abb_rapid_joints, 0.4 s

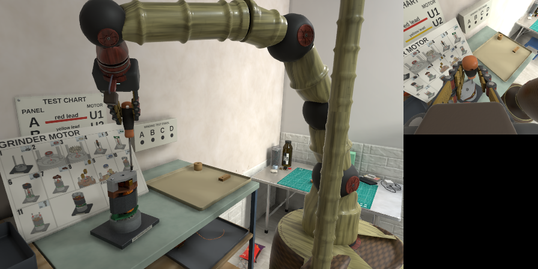R joints -71 19 9 68 -45 96 104, 401 493 342, 61 -38 -69, -54 -84 -1, 32. Torso joints 60. Camera -244 781 440, 74 -64 -22, -65 -76 0
MoveAbsJ [-71.4,18.6,8.9,67.7,-45.0,95.9,104.4], vmax, fine, tool0;
g_MoveTo 32.5;
Set_torso [60.1];

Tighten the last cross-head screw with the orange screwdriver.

MoveAbsJ [-71.8,15.8,9.5,70.3,-45.8,92.5,102.7], vmax, fine, tool0;
g_MoveTo 20.5;
